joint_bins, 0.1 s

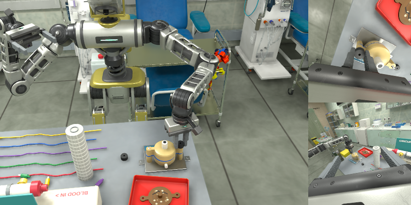R joints 35 41 35 140 -80 90 9, 326 -223 399, 65 75 -13, 75 -66 1, 110. L joints 78 41 -73 73 -101 96 47, 542 276 89, 0 0 -100, 30 -96 0, 25. Torso joints 436. Camera 1296 166 867, -79 2 -61, 3 100 -2

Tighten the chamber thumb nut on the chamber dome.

128 128 128 128 128 128 128 255 128 128 128 128 128 128 127 1 128
